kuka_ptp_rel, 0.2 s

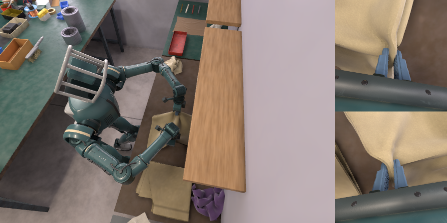R joints 97 27 -87 85 -79 88 58, 506 -75 899, -1 17 -99, -1 99 17, 11. L joints 93 31 -81 87 95 -97 57, 504 120 898, 0 -9 -100, -1 100 -9, 12. Torso joints 258. Base. Camera 562 -510 1929, -10 52 -85, 98 19 0

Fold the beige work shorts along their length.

R: PTP_REL {A1 -1.41, A2 1.96, A3 0.92, A4 1.56, A5 0.07, A6 -2.56, A7 -0.61}
R: GRIP(6.0)
L: PTP_REL {A1 -0.32, A2 0.03, A3 -0.11, A4 0.08, A5 -0.25, A6 0.29, A7 -0.01}
L: GRIP(6.5)
